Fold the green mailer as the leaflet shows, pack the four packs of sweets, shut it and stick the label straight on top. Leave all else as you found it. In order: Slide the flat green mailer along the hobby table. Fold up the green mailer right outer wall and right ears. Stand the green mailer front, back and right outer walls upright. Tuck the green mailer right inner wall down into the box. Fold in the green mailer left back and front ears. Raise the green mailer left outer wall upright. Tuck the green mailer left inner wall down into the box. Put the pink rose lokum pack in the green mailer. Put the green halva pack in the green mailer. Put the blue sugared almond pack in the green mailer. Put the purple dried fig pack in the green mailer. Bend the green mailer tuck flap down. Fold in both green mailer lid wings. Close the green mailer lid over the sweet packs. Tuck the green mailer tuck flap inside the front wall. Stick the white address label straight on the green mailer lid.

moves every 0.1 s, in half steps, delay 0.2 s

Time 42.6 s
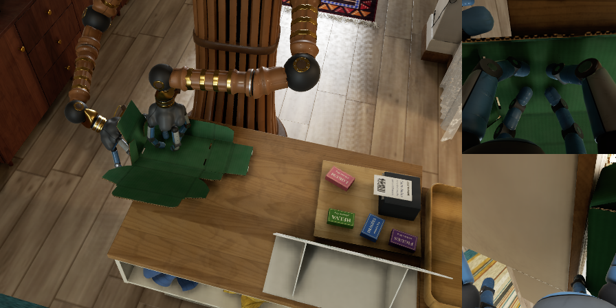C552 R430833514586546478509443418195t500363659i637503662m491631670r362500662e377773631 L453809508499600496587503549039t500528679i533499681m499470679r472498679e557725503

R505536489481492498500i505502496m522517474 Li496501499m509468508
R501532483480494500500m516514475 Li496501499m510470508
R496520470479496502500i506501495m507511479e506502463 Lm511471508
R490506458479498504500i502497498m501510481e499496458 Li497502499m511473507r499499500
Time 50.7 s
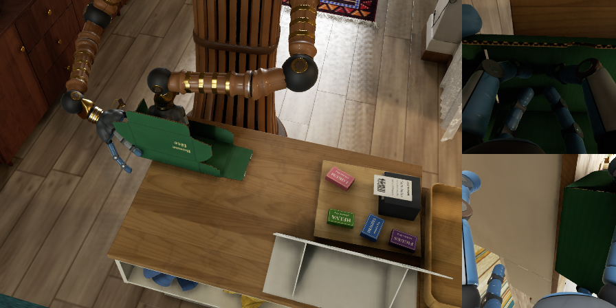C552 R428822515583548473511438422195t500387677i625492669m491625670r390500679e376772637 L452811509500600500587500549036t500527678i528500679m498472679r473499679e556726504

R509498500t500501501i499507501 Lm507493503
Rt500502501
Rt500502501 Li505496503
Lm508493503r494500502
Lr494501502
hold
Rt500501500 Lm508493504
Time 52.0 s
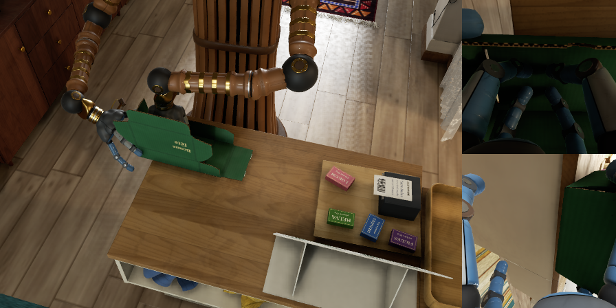C552 R428822515583548473511438422195t500401681i618492671m490618672r412500684e376772637 L452810509500600500587501549036t500528679i528500679m501472679r472500679e556726504

Rt500508501m512465510r514500500
Rt500475496i500510505m509501505r455500493 Lt500508504m505493503
Ri501512505m510501505r452500493 Lr495502503
Ri498514506m512498506 Lm504493503
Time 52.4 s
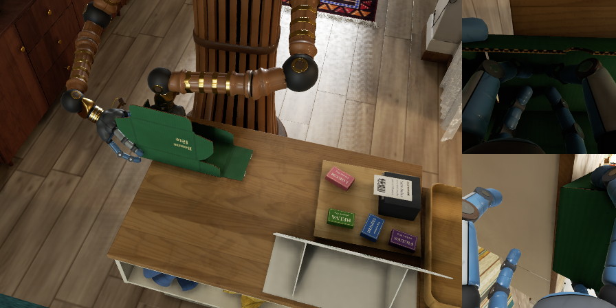C552 R428821515583548473511438422181t500410684i611489675m488612675r429500686e376772637 L452810509500600500587501548036t500528679i528500679m501472679r472499679e556726504

Rt500494498i491513507m513490507 L505524504
Rt500499499i486514508m513486508 L503510503500502500500m503493503r495502502
Ri481512509m514482509 L501494503500504500500t500508503
Ri477513510m515479509 L501480503
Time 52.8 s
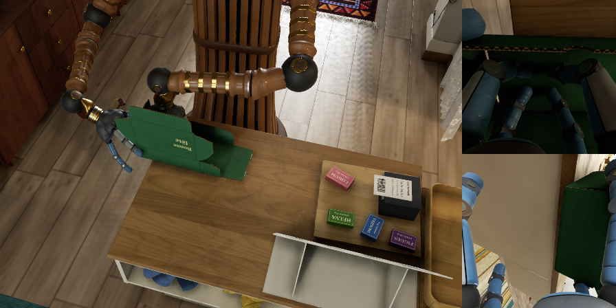C552 R428822515583548473511438422195t500390679i624494673m491622674r391500679e376772637 L452810509500600500588500548038t500529680i528499680m503471680r471500680e556726504

Ri475514510m516477509 L504462502500502500500t500501500i501501500m499498500r502499499e501478492
Ri476515508m518477508 L509444500t500495498i497503498m497504498r504499498e505468489
R511502500i474516508m519477507 L513434499t500493497i496504497m496506497e510466487
R524502495i473516507m519476507e499500488 L516428498e515466487
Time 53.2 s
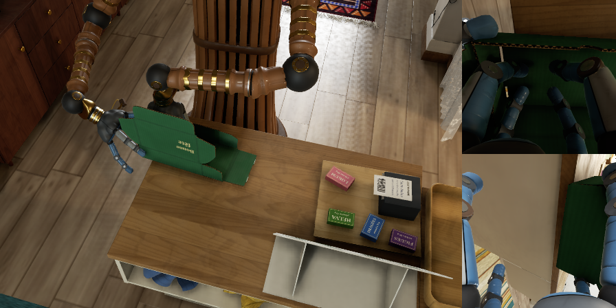C552 R429822515583549474512438422195t500390679i619496676m495617676r390500679e376772637 L453803509500600500589500546047t500533681i531497681m503467681r470501680e557722502

R532502492i471517508m520474507e501502487 L525420494e522462486
R533500491i470518508m521474507e506502487 L537414490e533458486
R533500491i469519508m522473507e508506488 L536410492e532456488
R535500491i468520508m523472507e508506488 L528408495e520454489
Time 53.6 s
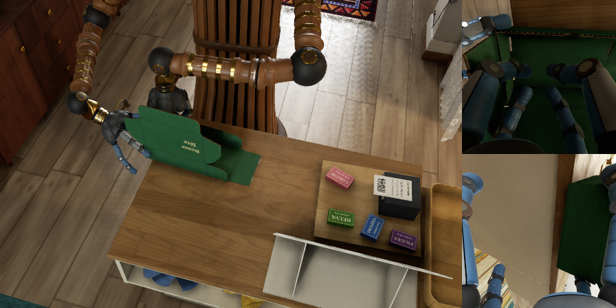C552 R434822514583550474512439422195t500390679i617496676m496615676r390500679e377772635 L458785508500600499589500546037t500528679i528500679m500471679r471500679e562713499

R532500492i467521508m523472507e508506488 L490428507e482464492
R532500492i466522508m524471507e508506486 L443460520e434478497
R525502494i465522508m525470507e505506489 L409484532e404490505
Ri464523508m525469507 L402492533500502500500e399492510
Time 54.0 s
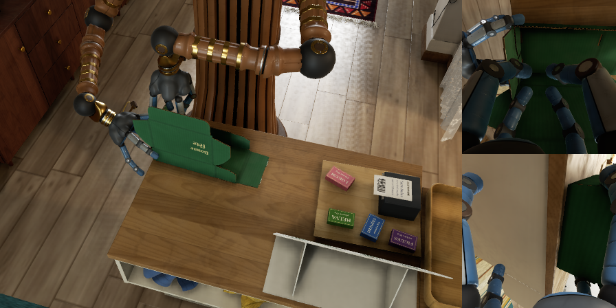C552 R441822511583550474512439422195t500390679i616496676m497614677r390500679e378773633 L456770509500600500589500546037t500528679i528500678m500472679r471500679e559706497

Ri463524509m526468507 L431496526
Ri461525509m526467507 L475498513
Ri460526509m527466507 L501500503
Ri458527509m527465507
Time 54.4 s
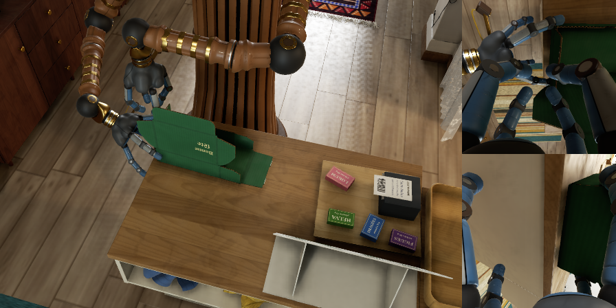C552 R442822511583550474512439422195t500390679i616496676m498614677r390500679e378773633 L440769514501600500589499546037t500528679i528500678m500472679r471500679e543704499

Ri457528509
Ri456529508m528463507
Ri454529508m529463507
Ri453530508m529462507
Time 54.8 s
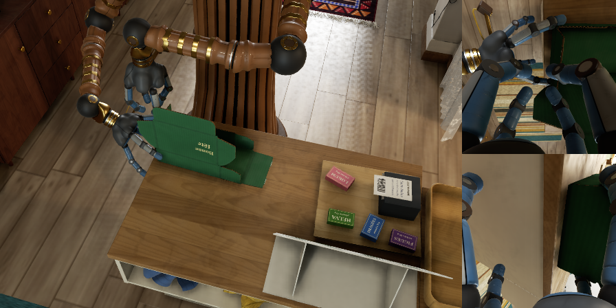C552 R442822511583550474512439422195t500390679i616496676m497614676r390500679e379774633 L441769514500600500589500546037t500528679i528500678m500472679r471500679e544705499

Ri452531508m530461507 L504500500
Ri451532508m530460507
Ri450533507m531459507
Ri448534507m532458507
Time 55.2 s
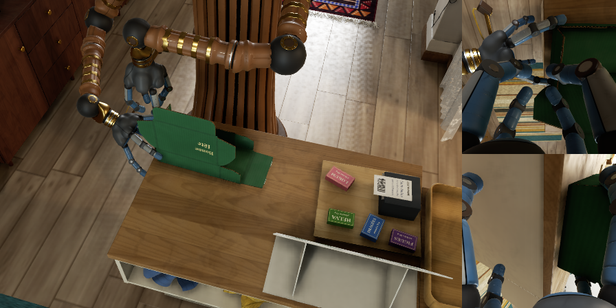C552 R442822511583550474512439422195t500390679i616496676m497614677r390500679e379773633 L441770513500600500589500546037t500528679i528500678m500472679r471500679e544705499

Rm532457507 L504506502t500496500i497500500m500503500r504500500
Ri448535507m533456507 L504532502t500495500i496500500m500505500r505500500
Ri448536506m533455507 L504556500t500495500i496500500m500505500r505500500
Ri447537506m534454507 L514558498t500495500i496500500m500505500r506500500
Rm534453506 L527546494t500495500i496500500m500505500r505500500e524520500
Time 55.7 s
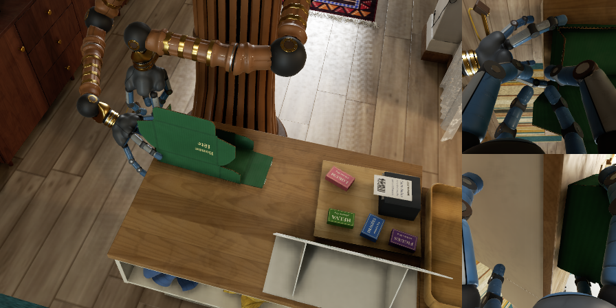C552 R442822511583550474512439422195t500390679i615496676m497614677r390500679e378773633 L441776513500600500589500546029t500523679i525500679m500475679r476500679e544709500

Ri447538505m535452506 L539524491t500495500i495500500m500505500r505500500
L547512488500502500500t500495500i495500500m500506500r505500500
Ri446538505m536451506 L550506485t500495500i495500500m500506500r505500500
Rm537450505 L549510484t500495500i495500500m500506500r505501500
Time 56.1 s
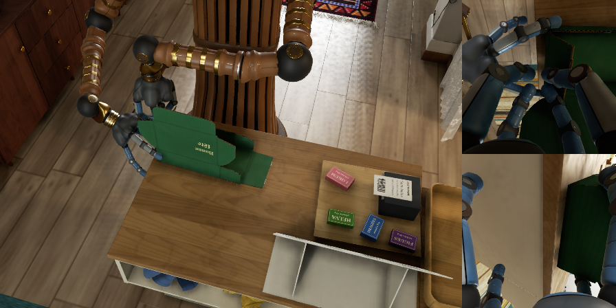C552 R443822511583550474512439422195t500390679i615496676m497614677r390500679e378774633 L448783511500600500589500545017t500517679i520500679m500481679r483499679e552712499

L545518487501500503500t500494500i495500500m500506500r504501501
L543526487503500508500t500496500i495500499m500506499r504501500e557518504
Ri446538505 L541532488505498513500t500496500i494500500m500507499r506501500
Rm537450505 L535538490506498520500t500496500i494500500m499507499r506501500
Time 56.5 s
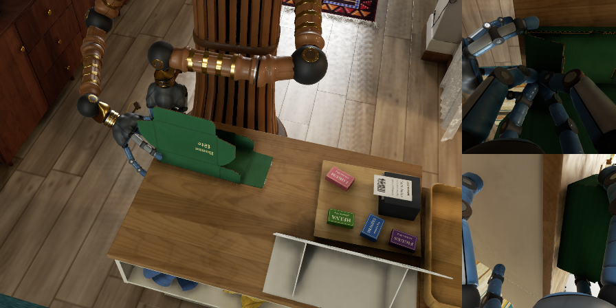C552 R443822511583550474512439422195t500390679i615496676m497614677r390500679e378774633 L458787508497600501589502545004t500510679i515500679m501487680r488499679e564715500

L527542494509500528500i494500499r506501499
L519540497513500534500m499506497r505501497
L512540499512500536500t500486492i481500489m499521488r520501488
L506540501511500538500t500478486i470500480m499532479r531501479e577572554
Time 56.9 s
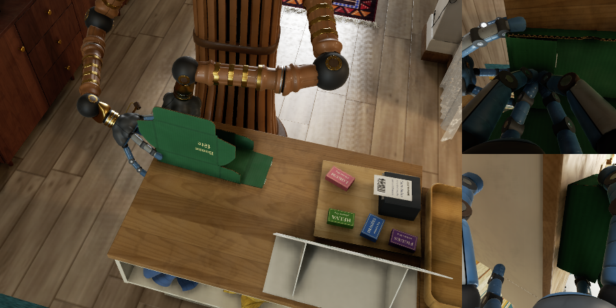C552 R443822511583550474512439422195t500390679i615496676m497613677r390500679e378774633 L463795506478597508587516546002t500510681i513500681m501488682r489499681e582727506

Rm537449505 L499540502511500534500t500472480i461500470m499541469r541501469
L494540504509500528500m499539469
L486536507505500518500
L481528509t500479486i470500479m500531478r532501478
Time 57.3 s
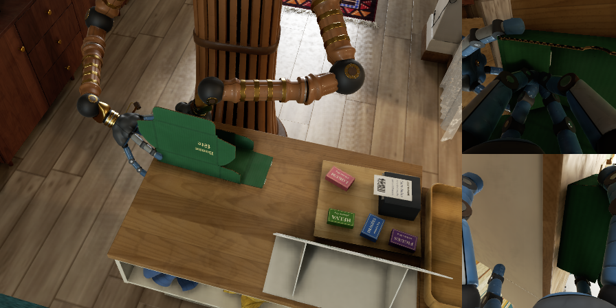C552 R443822511583550474512439422195t500390679i615496676m497613677r390500679e378774633 L462803507455588515581533548000t500508679i511500680m501491680r490499680e596741517

L478516510t500486490i479499486m500522485r523500485
L478506510t500492495i488499493m501513492r514500492
L475502513t500496497i495498497m501506496r507500496
Ri446538505 L472502514m502505497
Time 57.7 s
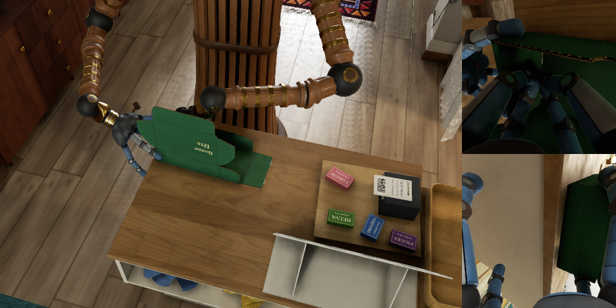C552 R442822511583549474512439422195t500390679i614495676m496613677r390500679e379774633 L458807507453587515580535548000t500510680i511501679m501492679r489500681e594745518

Ri447538505 L469504515i496496498m502505497
Ri447538505 L466504518t500494496m502504497r508499495
Ri448538505m538451504 L463504519t500494496i497494498r508499495
Rm538452504 L462506520t500494496i498493498m503503498e468502492
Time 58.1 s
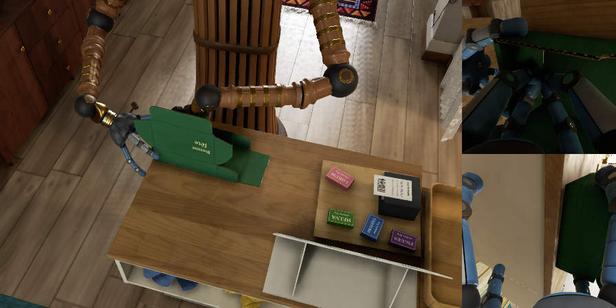C552 R440821511584547473510438422195t500390679i612492677m495610678r390500679e379774634 L455807508453587516581535548000t500512680i510503678m499493678r488501681e590745517

Ri450539506 L473508516i498493498m503503498
Ri451539506m538454504 L484512512t500494497i498493498r508499496
Ri452540506 L486514511t500495497i499492498
L484516512m503502498r507499496
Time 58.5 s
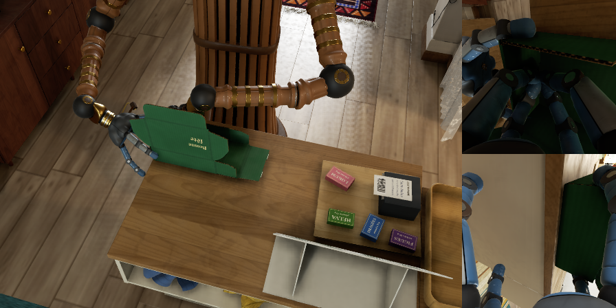C552 R440821511585545473509437423195t500390679i611491677m494609678r390500679e380774634 L452807509452586516580536548000t500513680i511503678m500493678r488502681e588745517

Ri453540506m538455505 L484516512
Rm538456505 L485516513i499492499m502502498r507500496
Ri454540506 L493514510t500496497
L501512507
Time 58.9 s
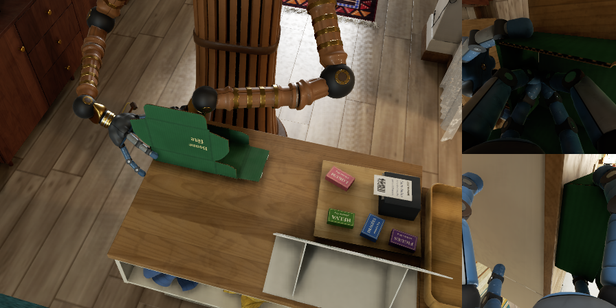C552 R440821511585545473509437423195t500390679i611491677m494609678r390500679e380774634 L452808509451586517580536548000t500513680i511503678m500493677r488502680e589746518

L506510505r506500496
Ri454540507m538456505 L510504502m502502499
Rm538456505 L518494499496500494500t500497498
Ri454539507m538456505 L524482495496500489500i499494498m501503498
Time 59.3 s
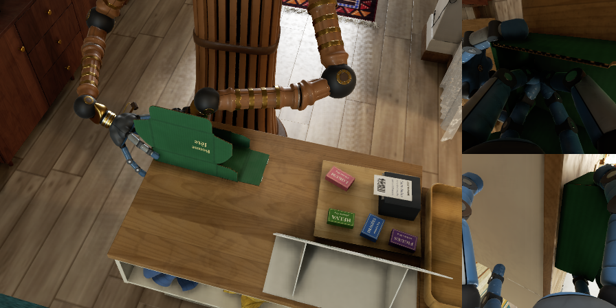C552 R441821511585546474510438423195t500390679i612492677m495610678r390500679e379774633 L454809509452586516580536548002t500512679i512501678m501491678r488501679e591746519

Rm538455504 L522454495492498479500
Ri452538506m538455504 L514430498489498466500e448414435
Ri451538506 L504418502486500459500e417392426
Ri450538506m538454504 L497420501486500459500t500505500i505497501m500497500r498501500e408398437
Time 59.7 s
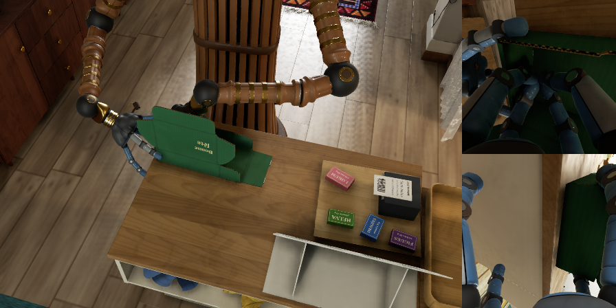C552 R442821511584548474511438422195t500390679i614493677m496611678r390500679e379774633 L459801508465593511584526547003t500512678i514499678m501489678r488501679e587736511

Ri450538506 L497450501492500474500t500503500i503497501m500499500r500501500
Ri449538506 L499480502t500503500i503498501m500499500
Lt500502500i502499500m500499500
Rm538453504 Lt500501501i500501500m500501500r503499500
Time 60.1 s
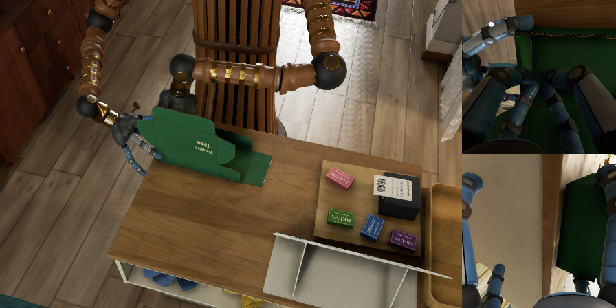C552 R442821511583549474512438422195t500390679i614493677m496611678r390500679e379774633 L459791507483598505588513546008t500515678i517496679m501487679r487501679e576723503

Ri448538505 Li499501500r503499500
Lt500502500i501502499m500499499r501499498
Ri448538505 Lt500492494i487501491m499512491r514499490
Ri448538505 L494498504497500492500t500493495i488501493m499510493r511499492
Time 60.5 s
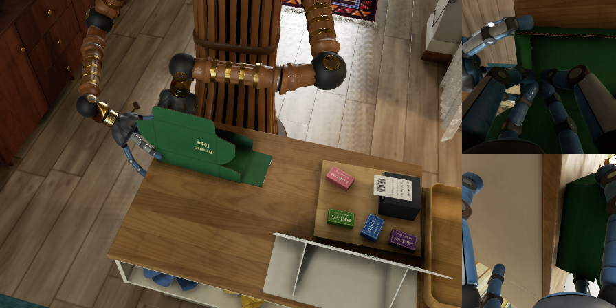C552 R442821511583549474512439422195t500390679i613492677m496611678r390500679e379774633 L459790507483598505588513546010t500517679i518497679m501487679r489501680e575722503

Rm538452504 L483498510494500480500t500499499i497501498m499500498r500499498
L475502513494500475500t500506502i507500503m500491502r489500502
L478508510494500480500t500508502i509499503m500489502r487500502
L490514507494500489500t500505502
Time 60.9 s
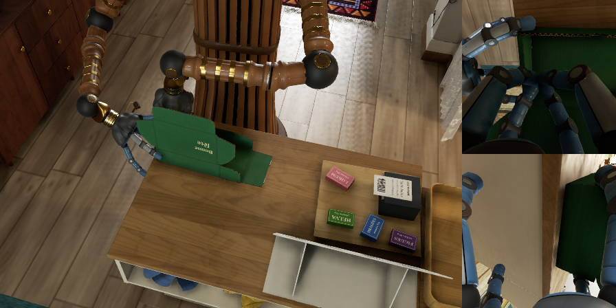C552 R442821511583549474512439422195t500390679i613492677m496611678r390500679e379774633 L456791509495600502589504545010t500516677i514499676m501487676r489501677e564718501

L501518503r495500501
L504520502i500500501m500499501
Rm538451504 L502520501i500501501
L504522500i500501501m500500501r501500500
